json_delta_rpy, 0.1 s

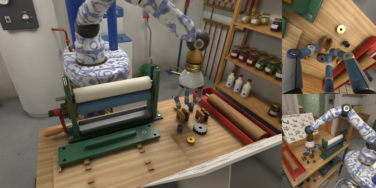R 499 292 83, 0 2 -100, -5 100 2, 23, tips 0 -40 146, 9 5 147, -8 5 147. Base. Camera 987 -125 519, -77 34 -54, 39 92 2

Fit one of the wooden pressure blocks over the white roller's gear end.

{"arm": {"position": {"x": 0.0, "y": 0.1, "z": -7.8}, "rotation": {"roll": 0.1, "pitch": 0.0, "yaw": 0.4}}}
